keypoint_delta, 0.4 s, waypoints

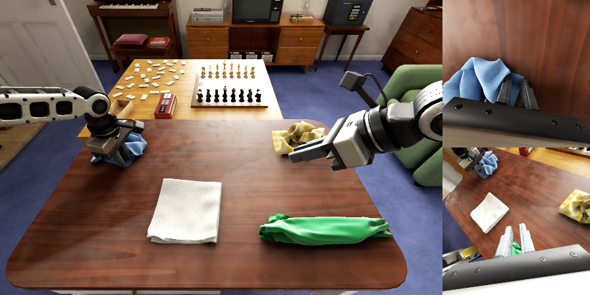R 156 298 273, -57 74 34, 62 13 77, 15. L -294 464 398, 1 100 3, -22 3 -97, 19. Base. Head 0 46. Camera 1277, 0 72 70, 100 0 0

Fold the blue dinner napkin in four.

R500500500 L500499506499499485502501501 B500500500
